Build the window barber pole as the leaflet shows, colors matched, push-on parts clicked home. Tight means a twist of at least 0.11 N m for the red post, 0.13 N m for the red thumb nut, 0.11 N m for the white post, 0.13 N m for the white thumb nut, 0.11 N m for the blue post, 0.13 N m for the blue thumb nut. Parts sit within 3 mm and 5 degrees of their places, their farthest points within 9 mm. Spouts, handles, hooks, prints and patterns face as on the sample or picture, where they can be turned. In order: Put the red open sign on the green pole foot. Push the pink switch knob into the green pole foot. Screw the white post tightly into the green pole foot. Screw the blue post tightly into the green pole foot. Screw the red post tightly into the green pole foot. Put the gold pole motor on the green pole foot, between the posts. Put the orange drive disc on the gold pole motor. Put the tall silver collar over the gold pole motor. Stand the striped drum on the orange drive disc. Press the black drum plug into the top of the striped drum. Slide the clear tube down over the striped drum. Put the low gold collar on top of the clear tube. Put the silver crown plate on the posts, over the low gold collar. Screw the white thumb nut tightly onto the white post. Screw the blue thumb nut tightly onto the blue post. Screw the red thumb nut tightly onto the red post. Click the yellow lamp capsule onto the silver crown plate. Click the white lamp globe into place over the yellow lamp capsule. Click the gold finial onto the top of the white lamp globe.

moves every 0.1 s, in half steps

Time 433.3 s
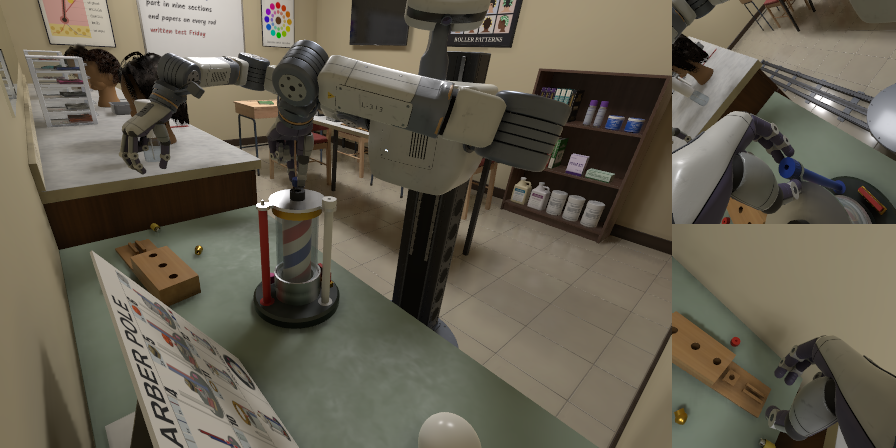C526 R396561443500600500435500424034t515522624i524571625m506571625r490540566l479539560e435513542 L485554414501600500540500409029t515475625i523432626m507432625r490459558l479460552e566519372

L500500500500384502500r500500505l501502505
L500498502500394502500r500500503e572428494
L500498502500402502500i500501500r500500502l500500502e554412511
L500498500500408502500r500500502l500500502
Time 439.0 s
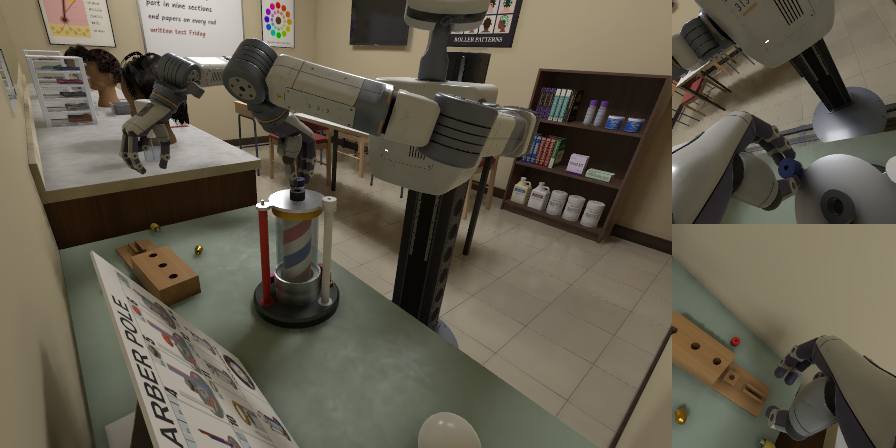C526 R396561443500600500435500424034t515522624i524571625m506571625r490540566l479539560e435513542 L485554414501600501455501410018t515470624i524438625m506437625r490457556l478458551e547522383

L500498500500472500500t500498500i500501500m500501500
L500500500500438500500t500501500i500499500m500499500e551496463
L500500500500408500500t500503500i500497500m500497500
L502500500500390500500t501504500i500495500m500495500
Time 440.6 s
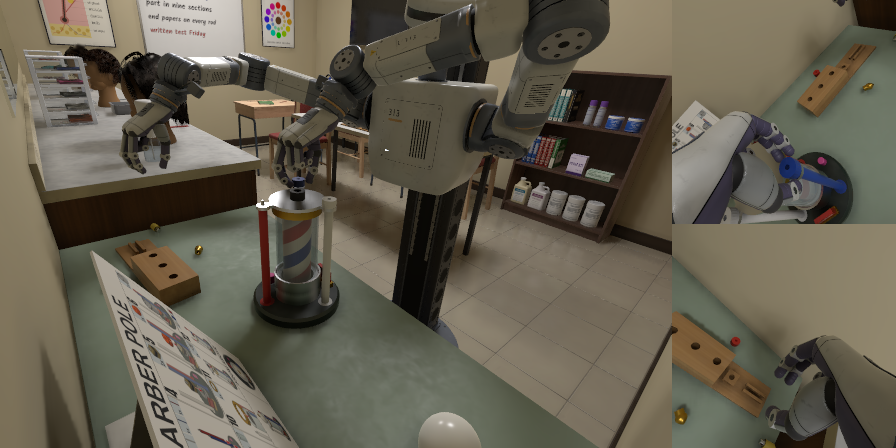C526 R396561443500600500435500424034t515522624i524571625m506571625r490540566l479539560e435513542 L485554414501600500584499554029t515475625i524432626m506431626r490459565l478461559e576483384

L498500500500386500500e422450584
L500500500500384500500
L500500500500384500500r500501500e416482582
L500500502500384498500e416508564
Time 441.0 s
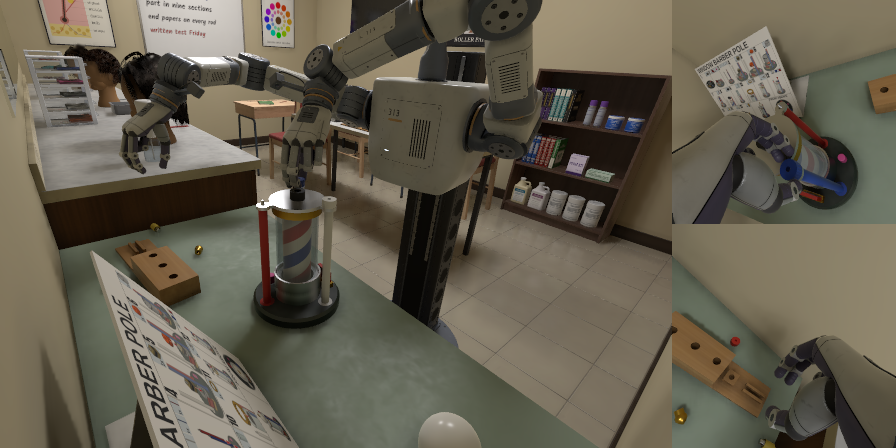C526 R396561443500600500435500424034t515522624i524571625m506571625r490540566l479539560e435513542 L485554413499600500529500596029t515475625i524432626m506431626r490459566l478461559e561475400

L498500502500384498500e415550524
L498502504502386498500e416590488
L500504500502400498500e433598476
L502504500502422498500e452580483
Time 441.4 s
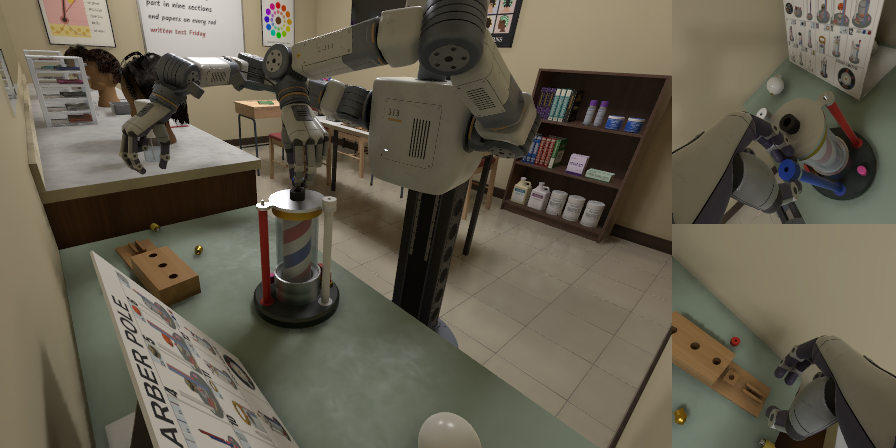C526 R396561443500600500435500424034t515522624i524571625m506571625r490540566l479539560e435513542 L484554413500600500448500586029t515475625i524432626m506431626r490460566l478461559e545489402

L502502502502452498500
hold
L502500502500494500500
hold
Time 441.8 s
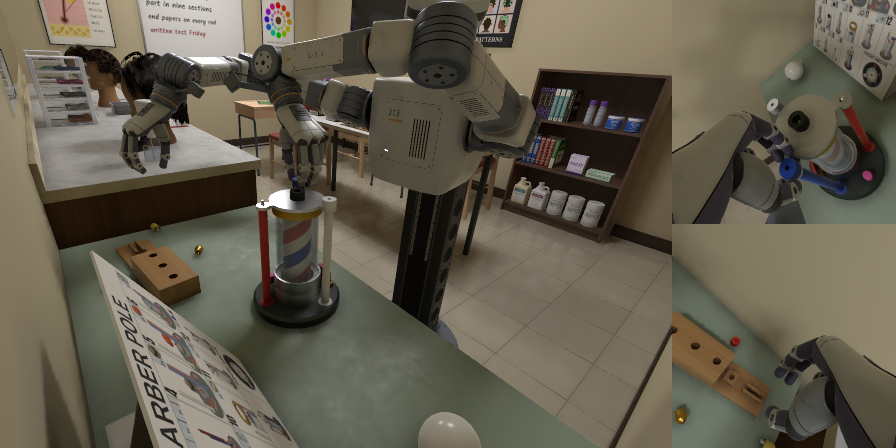C526 R396561443500600500435500424034t515522624i524571625m506571625r490540566l479539560e435513542 L485554414500600500436500577029t515475625i524432626m506431626r490460566l478461559e542494401

hold
L500502498500508498500t500494500i500507500m500506500
L500502500500516498500
L500502500500522500500t500494500i500507500m500506500
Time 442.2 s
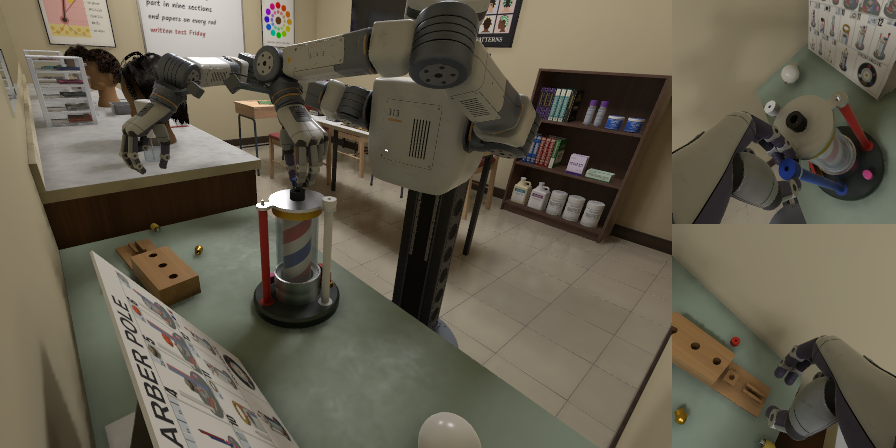C526 R396561443500600500435500424034t515522624i524571625m506571625r490540566l479539560e435513542 L485554414501600500441500581020t515472625i524437626m506436626r490460566l478461559e542494401

L500500500502528500500t500500499i500507499m500506499
L500500500502550500500t500496499i499504499m500502499e521502475
L500500500500574502500t500489497i499505498m500504498r500499499l501500499e539476477
L500500500500594502500t501483495i498507497m500506497r500500497l501500497e557458476
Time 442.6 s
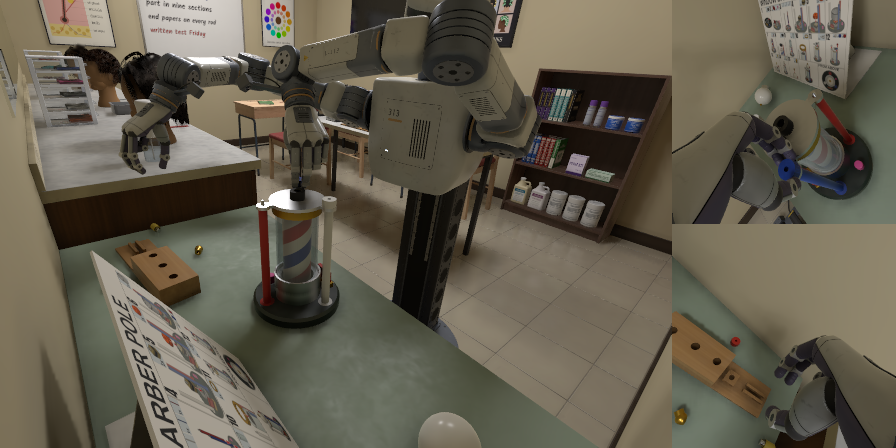C526 R396561443500600500435500424034t515522624i524571625m506571625r490540566l479539560e435513542 L484554413500600501478499598018t515472625i524439626m506438625r490460565l479461559e547492397

L500498502500608500500t501481495i499508497m499507497
L500500500500612500500r500500497
L500500498502616502500t501484495i498509497r500500497l501499498
L502498498502616502500t501484495l501499498
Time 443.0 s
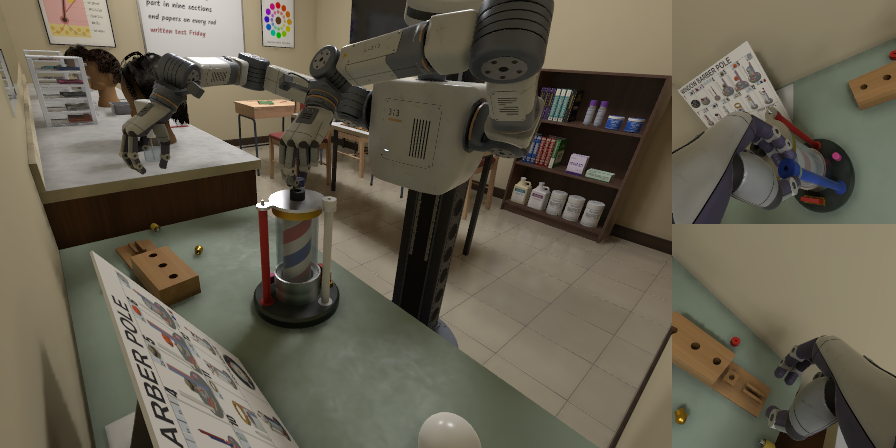C526 R396561443500600500435500424034t515522624i524571625m506571625r490540566l479539560e435513542 L484554414501600501554499584017t516470624i524439626m506438625r490460561l479460555e561490386

L502498498500614500500r500500497l500500498
L500498498500612500500l500500498e580552438
L500500498500612502500t500484495r500499497l500500498
L502498498502606502500
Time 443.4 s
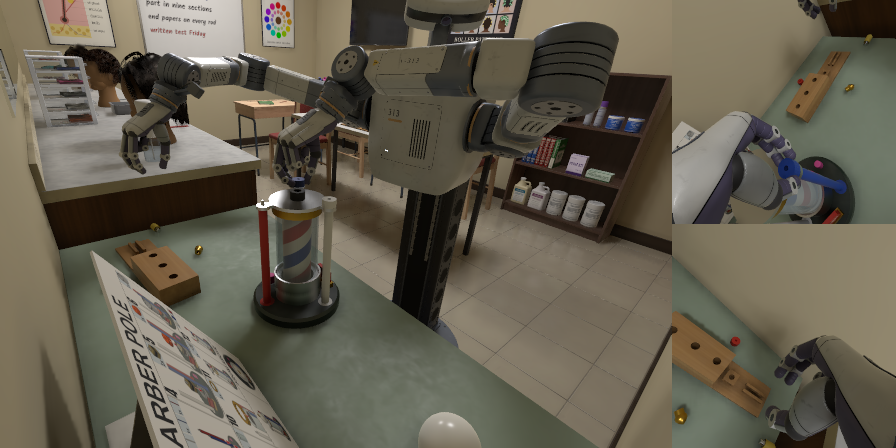C526 R396561443500600500435500424034t515522624i524571625m506571625r490540566l479539560e435513542 L485554414501600500598499521017t516470624i524438626m505438625r490460558l479460553e576500374

L500498498502598502500r500499498l500499498
L500500498502596500500e515554478
L500500496502594500500
L500498496502592500500i499510497r499499499l500499499e480554491
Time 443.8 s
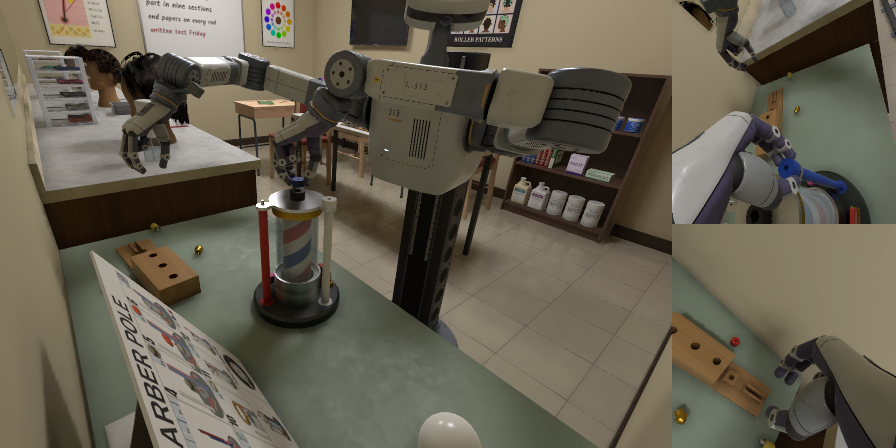C526 R396560443500600500435500424034t515522624i524571625m506571625r490540566l479539560e435513542 L485554414500600499590500456017t516470624i524438626m505438625r490459557l478459551e580512368

L498500498502598498500
L498500498502606498500
L498500498502612498500t499485495r500498499e419542524
L500500498502614498500
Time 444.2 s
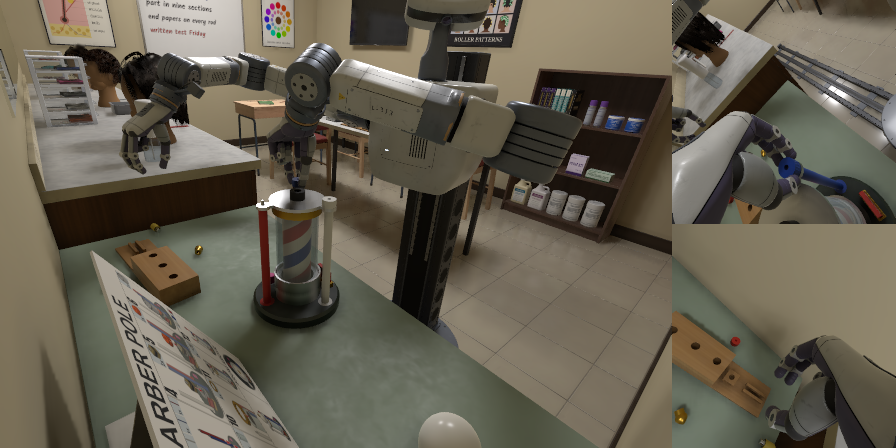C526 R396561443500600500435500424034t515522624i524571625m506571625r490540566l479539560e435513542 L485554414500600499536499407017t516469624i525438626m505438625r490457556l478458551e569522370

L500498498502616498500
L500498500502614498500e398504557
L500498500502596498500e418488554
L500498500500570498500e445474542
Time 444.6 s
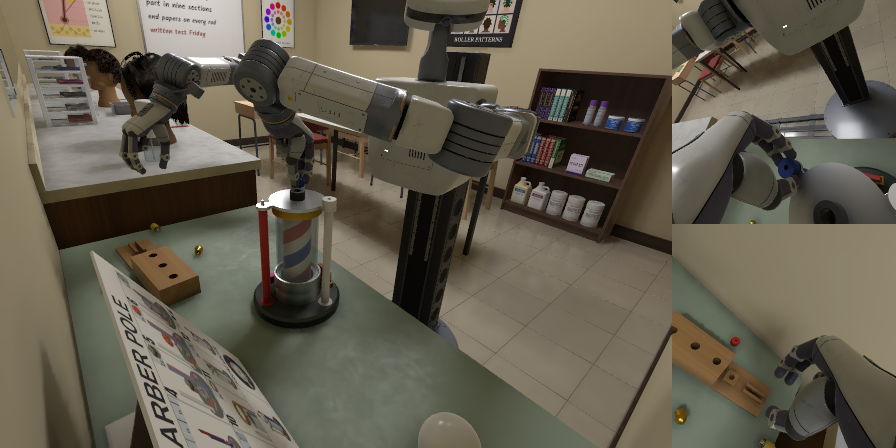C526 R396561443500600500435500424034t515522624i524571625m506571625r490540566l479539560e435513542 L485554414499600501466500406017t515469624i525438626m505438625r490457555l478458550e551524380

L500498500500540498500
hold
hold
hold
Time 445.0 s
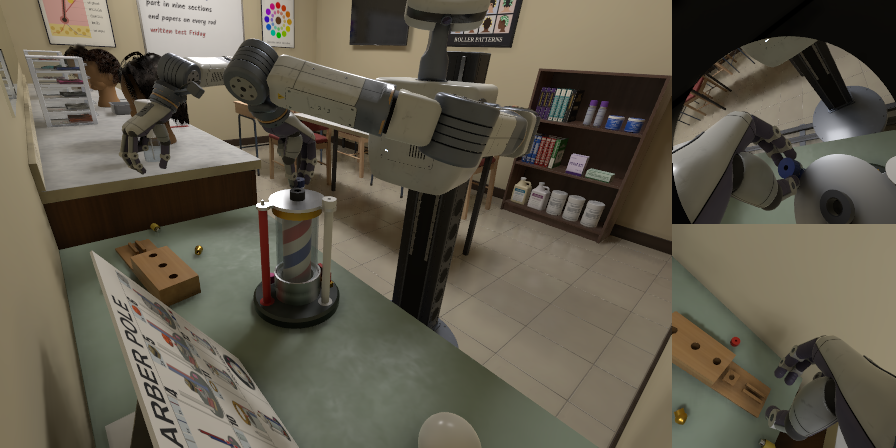C526 R396561443500600500435500424034t515522624i524571625m506571625r490540566l479539560e435513542 L485554414500600501455501410017t515469624i525438626m505438625r490457555l478458550e548522383

L500498500500490500500t501492498i499506498m500504498
L500498500500474500500t500499500i500501500m500501500e520494485
L500500500500438500500t500502500i500498500m500498500
L500500500500406500500t500504500i500496500m500496500e575492450
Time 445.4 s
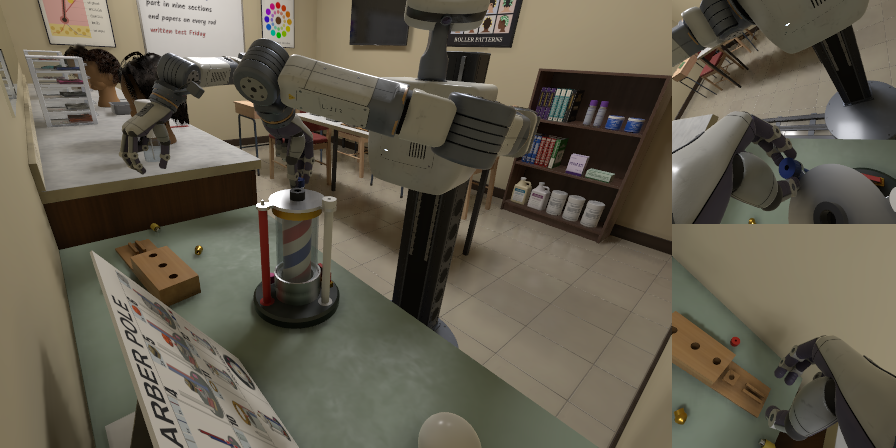C526 R396561443500600500435500424034t515522624i524571625m506571625r490540566l479539560e435513542 L484554414500600500483500401020t514472624i525437626m505436625r490457555l478458550e552521380

L500500498500388500500t501505500i499492500m500494500r500501502l500501501
L500498498500386500500i499493499r500502504l500501503
L500500500500386500500t501501500i499497500m501498500r500503505l501502506e595468465
L500500502502386500500r500501506l500501504
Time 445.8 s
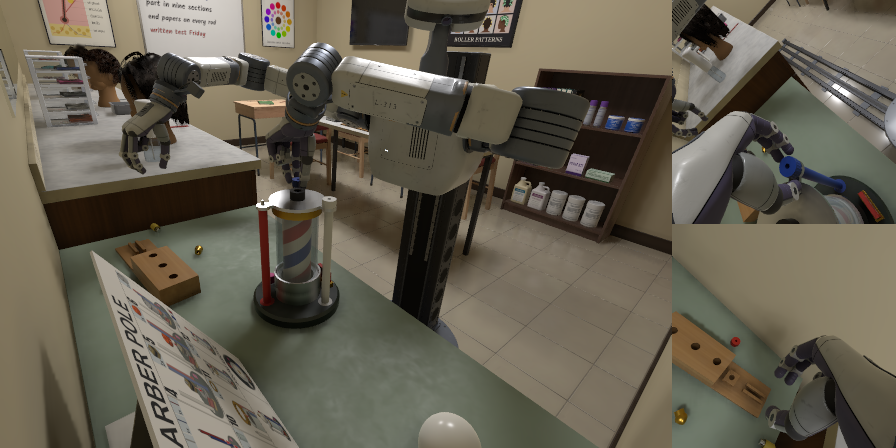C526 R396561443500600500435500424034t515522624i524571625m506571625r490540566l479539560e435513542 L484554413501600499558499419030t515475624i524430626m506431625r490459560l478460555e570518370

L502500502502394502500r500501503e574426494
L502498502500402502500r500500502l500500502
L500498500500408502500r500500502e535402525
L500500502500412500500r500500502
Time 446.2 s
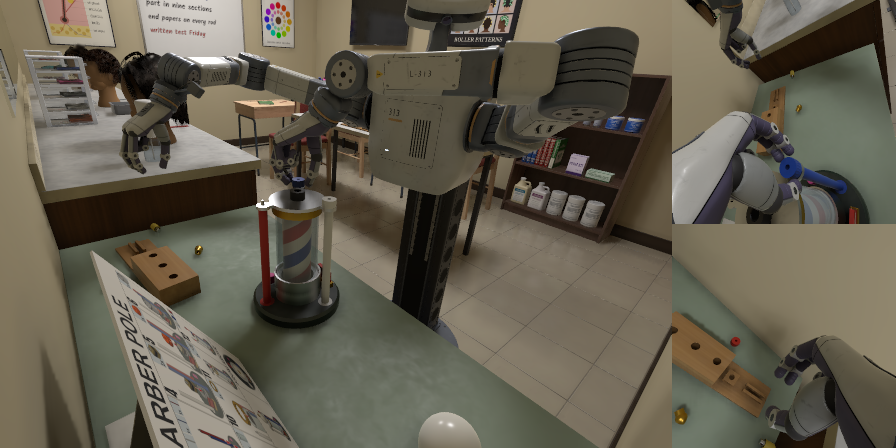C526 R396561443500600500435500424034t515522624i524571625m506571625r490540566l479539560e435513542 L485554413500600500594500466029t515475624i524431626m506431625r490460563l478460557e582501372

L500500502500410500500r500500502l501500502
L500500502500408500500r500500502
L498500500500406500500e466424561
L498500500500400500500l500501501
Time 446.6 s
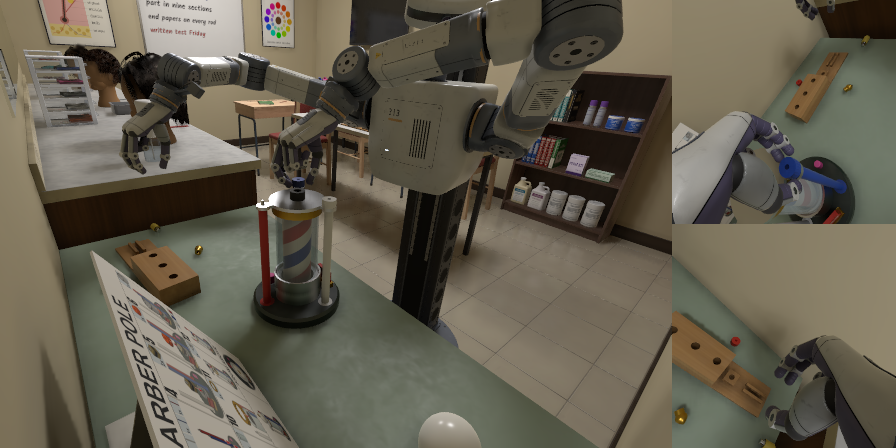C526 R396561443500600500435500424034t515522624i524571625m506571625r490540566l479539560e435513542 L485555413501600500593499536029t515475624i524431626m506431625r490460566l479460559e579484382

L498498500500392500500e436438578
L498498502500386500500
L498500500500386500500e418464586
L500502500500386500500
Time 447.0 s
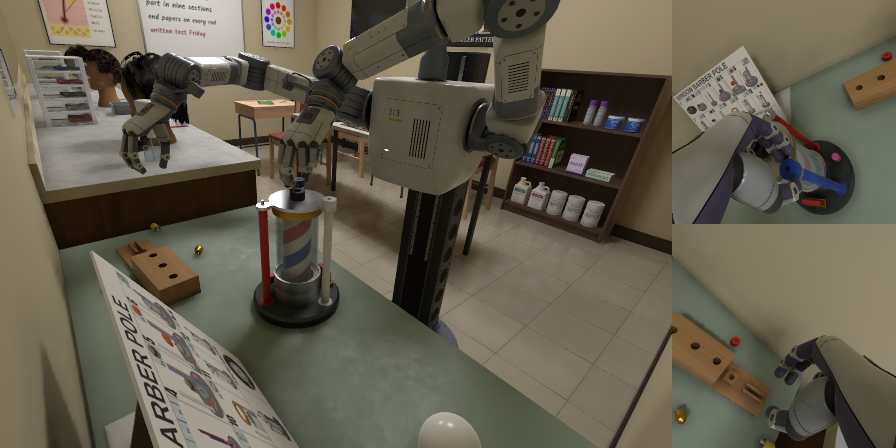C526 R396561443500600500435500424034t515522624i524571625m506571625r490540566l479539560e435513542 L484554413500600500541500591029t515475624i524431626m506431625r490460566l478461560e565474398

L500500500500384498500e416514558
L500500504500384498500e414558516
L498502504502384498500e416594484
L500504502502396498500e429604472
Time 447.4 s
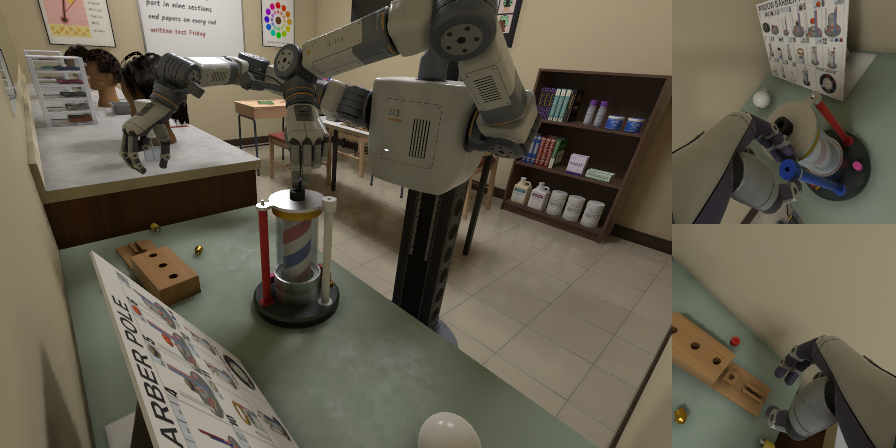C526 R396561443500600500435500424034t515522624i524571625m506571625r490540566l479539560e435513542 L484554414499600500463500593029t515475624i524431626m506431625r490460566l478461560e549483403

L502504500502418498500e451584481
L502502500502448498500
hold
hold
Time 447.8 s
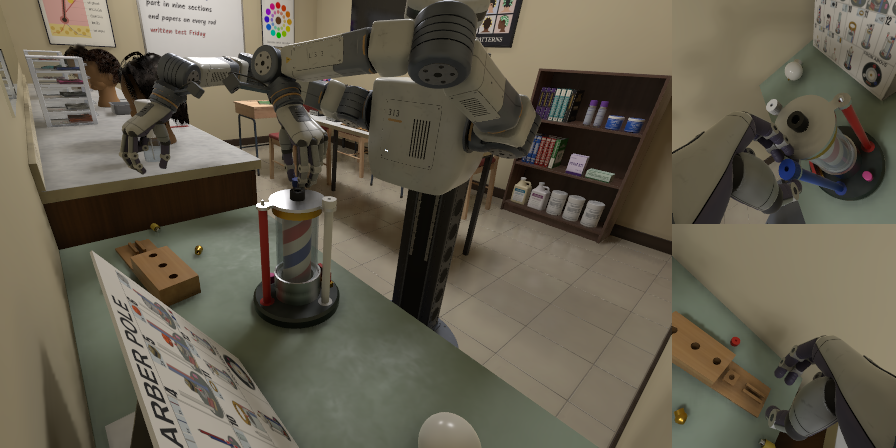C526 R396561443500600500435500424034t515522624i524571625m506571625r490540566l479539560e435513542 L484554414500600500436500577029t515475624i524431626m506431625r490460566l478461560e542494401

L502502500500500500500
L500502500
L500500500
Lt500495500i500507500m500505500
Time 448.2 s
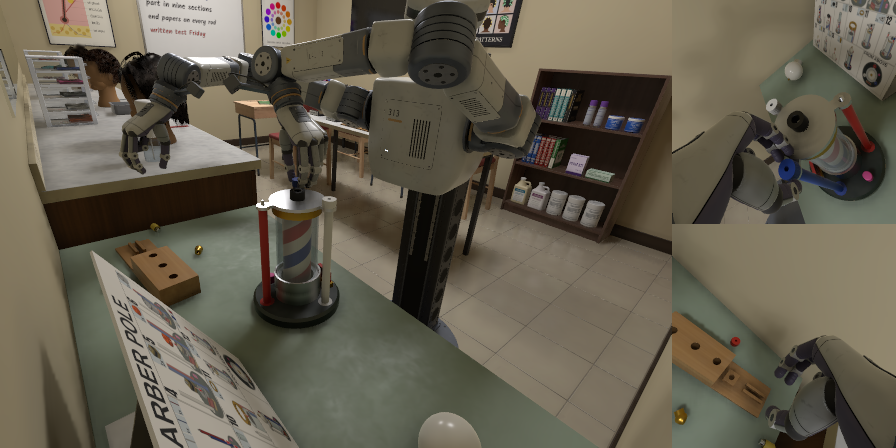C526 R396561443500600500435500424034t515522624i524571625m506571625r490540566l479539560e435513542 L485554414500600500436500577029t515475624i524431626m506431625r490460566l478461560e542494401

L500498500500506500500
L500498500500514500500i500507499m500505500
L500500500500522500500t500501500i500507500m500505500e506508484
L500500500500530500500i500502500m500505500e509518476
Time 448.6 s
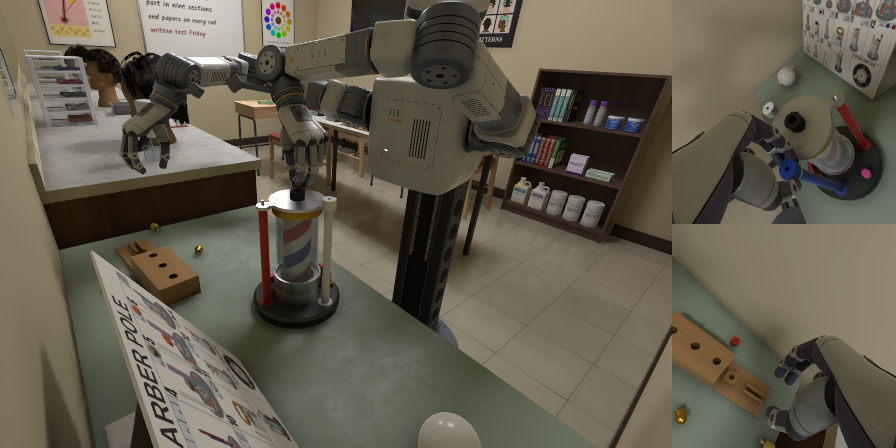C526 R396560443500600500435500424034t515522624i524571625m506571625r490540566l479539560e435513542 L485554414500600500445500584020t515473625i524438626m506437626r490460566l478461560e543494400

L500500500502550500500t500495499i499502499m500501499
L500500500502572500500t500488497i499504498m500503498r500500498l501499498e538466485
L498500502500594500500t501482495i499507497m500505497r500500497e558436490
L500500502500608500500i499508497l501499497
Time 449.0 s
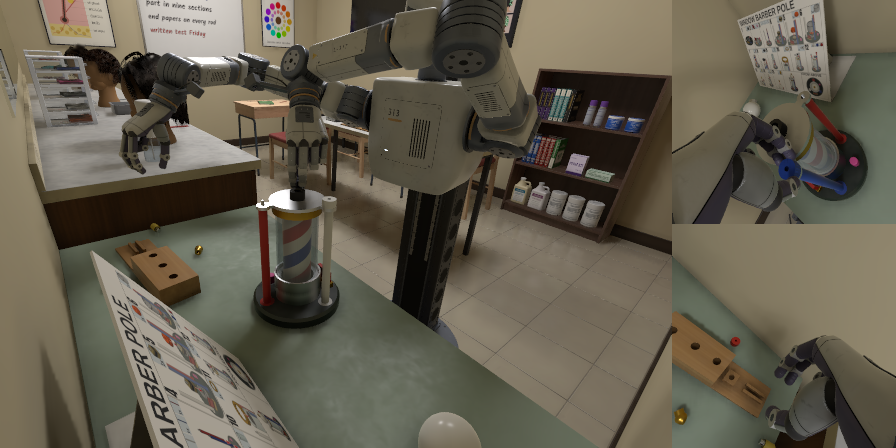C526 R396561443500600500435500424034t515522624i524571625m506571625r490540566l479539560e435513542 L484554414501600500496500600018t515470624i524439625m507437625r490460564l479460558e550489396

L502500500500614502500m499507497r500500497
L500500498502616502500i498509497m499508497r500500497l500500498
L500498498500614500500l500500498
L502498500500614500500r500500497l500500498
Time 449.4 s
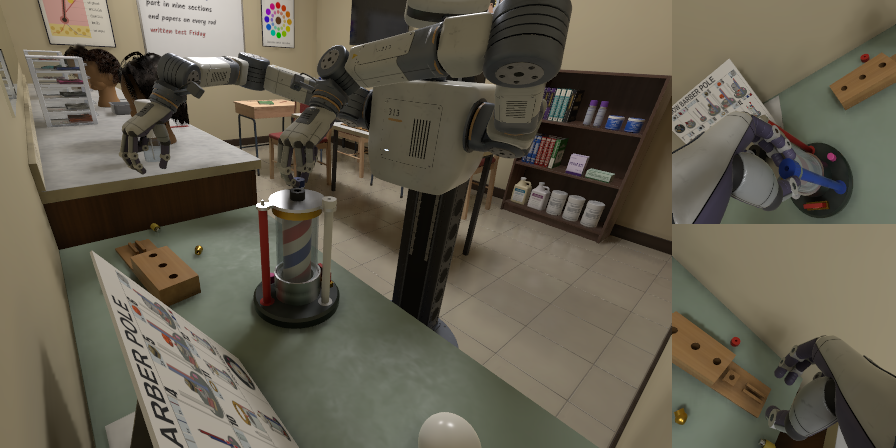C526 R396561443500600500435500424034t515522624i524571625m506571625r490540566l479539560e435513542 L484554414501600500569499572017t516470624i524438625m506438625r490460561l479460555e565491383

L502498500500614502500e584552436
L502500498502612502500r500499497l500499498
L500498498502604500500
L500498498502598500500
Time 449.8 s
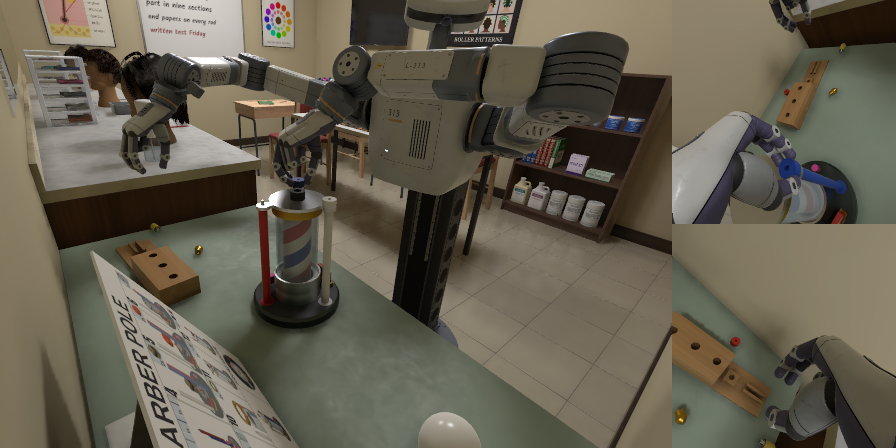C526 R396561443500600500435500424034t515522624i524571625m506571625r490540566l479539560e435513542 L485554414501600500600499504017t516470624i524438625m506438625r490459558l478459553e579503372

L500498498502596500500r500499498l500499498
L500498498502596500500e489596478
L500498498502598500500e462616487
L500500498502604500500t500485495r499499499
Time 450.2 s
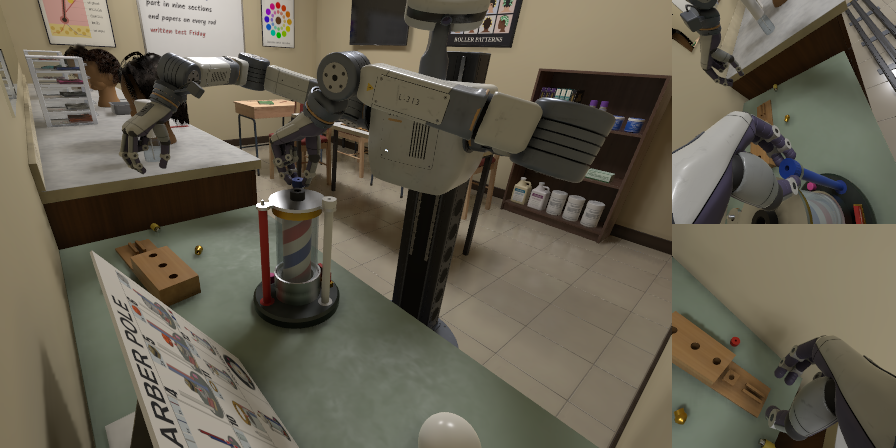C526 R396561443500600500435500424034t515522624i524571625m506571625r490540566l479539560e435513542 L485554414500600500580500440017t516470624i524438625m506438625r490458556l478458551e577521367

L500500498502612498500
L500498498502616498500
L500500500502618498500e409510541
L500500500502618498500t499486496i498510497r500499500
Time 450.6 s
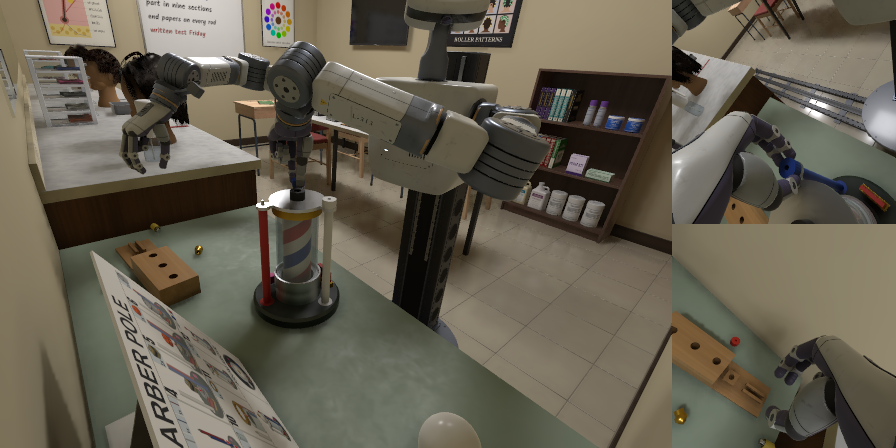C526 R396561443500600500435500424034t515522624i524571625m506571625r490540566l479539560e435513542 L485554414499600500513500401017t516470624i524438625m506438625r490457556l478458551e562529373

L500498500500612498500e408472557
L500498500500590498500e431458550
L500498500500564498500e459454537
L500498500500534498500
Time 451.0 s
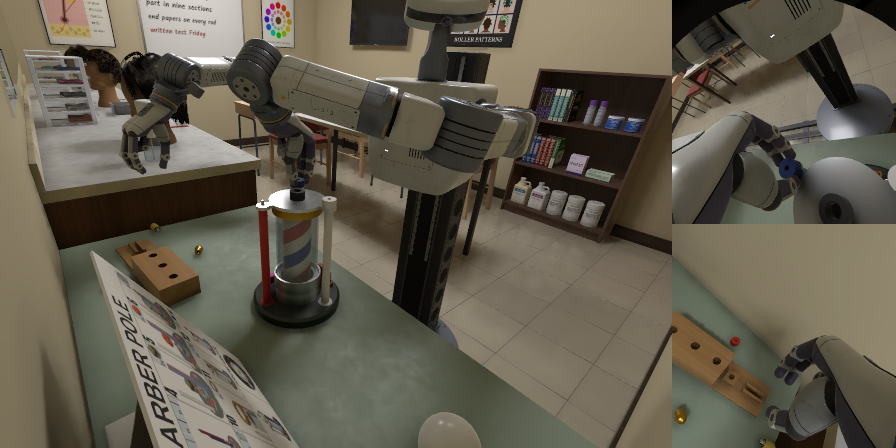C526 R396560443500600500435500424034t515522624i524571625m506571625r490540566l479539560e435513542 L485554414500600501457501410017t515470624i524438625m506438625r490457556l478458551e549523382

hold
hold
hold
L500498500500490500500t500490497i499507498m500505498
